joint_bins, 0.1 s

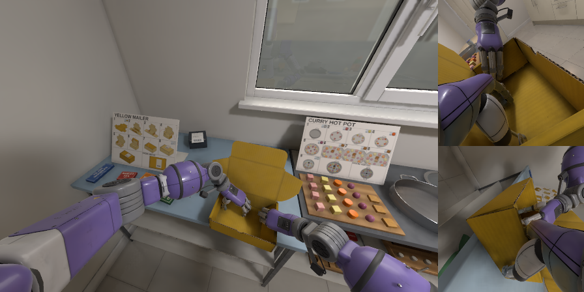R joints 39 46 -53 103 44 -30 -50, 466 -122 812, 59 -6 -81, 12 99 0, 37, tips 15 33 125, 21 87 125, 4 83 125, -12 75 122. L joints 69 24 -73 65 -84 56 108, 479 35 797, 1 -2 -100, 9 100 -2, 64, tips 18 -6 124, 21 -85 126, 4 -85 125, -12 -86 122. Torso joints 489. Base. Camera 137 21 1396, 78 19 -60, 24 -97 0

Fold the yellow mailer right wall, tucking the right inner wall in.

128 128 128 128 128 128 128 88 128 129 128 128 128 128 128 128 128 128 128 128 128 128 128 128 128 128 128 161 128 128 128 128 128 128 128 128 128 128 128 128 128 128 128 128
